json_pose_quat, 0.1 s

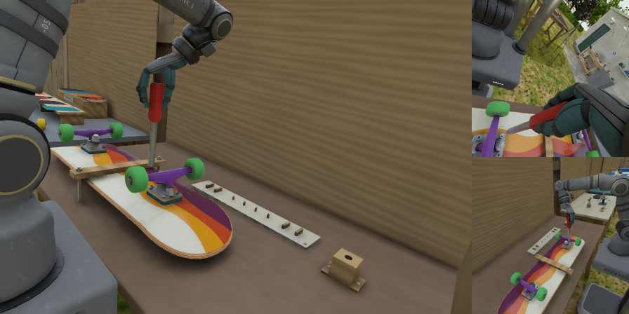R 368 150 298, 1 2 -100, -81 58 1, 23, tips 12 24 106, 18 60 107, 3 61 108. Base. Camera 33 -398 377, 72 64 -28, 68 -72 14
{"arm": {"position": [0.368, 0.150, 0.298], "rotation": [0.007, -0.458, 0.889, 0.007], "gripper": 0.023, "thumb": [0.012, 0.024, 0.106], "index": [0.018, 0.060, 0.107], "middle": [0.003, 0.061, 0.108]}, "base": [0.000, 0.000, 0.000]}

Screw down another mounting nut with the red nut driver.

{"arm": {"position": [0.367, 0.150, 0.267], "rotation": [0.023, -0.452, 0.892, 0.005], "gripper": 0.008, "thumb": [0.012, 0.035, 0.104], "index": [0.018, 0.055, 0.106], "middle": [0.003, 0.056, 0.107]}}
